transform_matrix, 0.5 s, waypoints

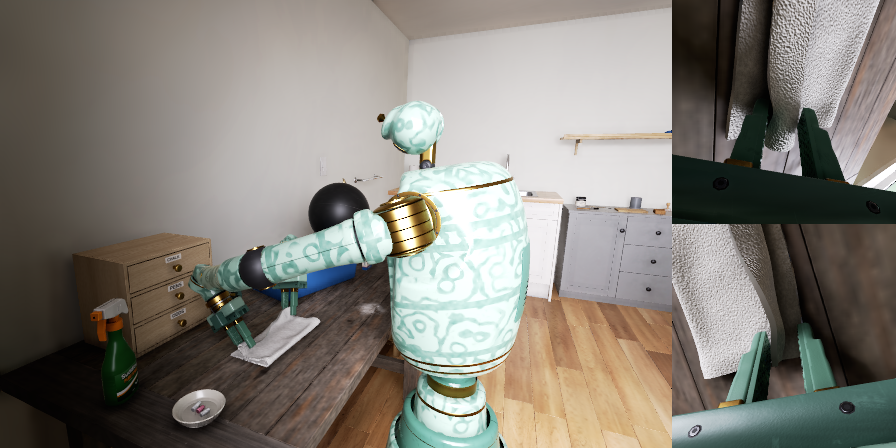R 514 -24 29, -19 38 -90, 96 -10 -25, 24. L 505 202 28, -59 -3 -81, -81 3 59, 26. Base. Camera -95 922 539, 42 -89 -19, -91 -42 0
right matrix: 0.187 0.964 -0.191 0.514 0.919 -0.103 0.381 -0.024 0.348 -0.246 -0.905 0.029; gripper: 0.024
left matrix: -0.010 -0.806 -0.592 0.505 -0.999 0.034 -0.030 0.202 0.044 0.591 -0.806 0.028; gripper: 0.026
base: 0.000 0.000 0.000

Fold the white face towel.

right matrix: 0.187 0.977 -0.099 0.521 0.924 -0.141 0.356 -0.024 0.334 -0.158 -0.929 0.030
left matrix: -0.015 -0.870 -0.493 0.519 -0.999 0.030 -0.022 0.201 0.033 0.492 -0.870 0.029
